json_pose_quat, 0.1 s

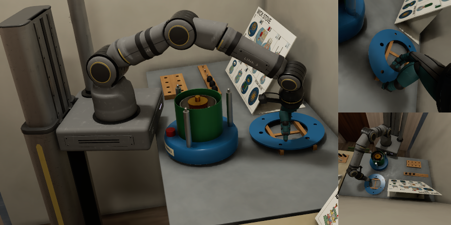R 572 -24 54, -3 -27 -96, 10 96 -27, 56, tips 13 5 104, 20 74 105, 6 73 105. Base. Camera 448 -1147 734, -17 87 -46, 99 14 -10
{"arm": {"position": [0.572, -0.024, 0.054], "rotation": [0.006, -0.051, -0.989, 0.138], "gripper": 0.056, "thumb": [0.013, 0.005, 0.104], "index": [0.020, 0.074, 0.105], "middle": [0.006, 0.073, 0.105]}, "base": [0.000, 0.000, 0.000]}

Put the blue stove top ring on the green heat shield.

{"arm": {"position": [0.572, -0.024, 0.032], "rotation": [0.003, -0.050, -0.989, 0.136], "gripper": 0.055, "thumb": [0.013, 0.006, 0.104], "index": [0.020, 0.072, 0.105], "middle": [0.006, 0.072, 0.105]}}
